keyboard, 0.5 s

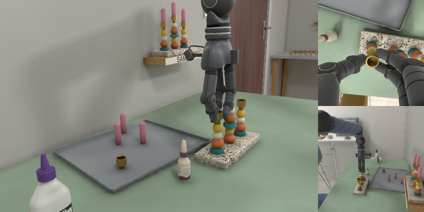R 138 209 667, 1 100 0, 55 0 83, 14, tips 0 -19 176, 15 17 178, -15 18 178. Base. Camera 343, -1 27 96, 100 4 0

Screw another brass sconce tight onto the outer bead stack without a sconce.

> a1 w2 e52 x14
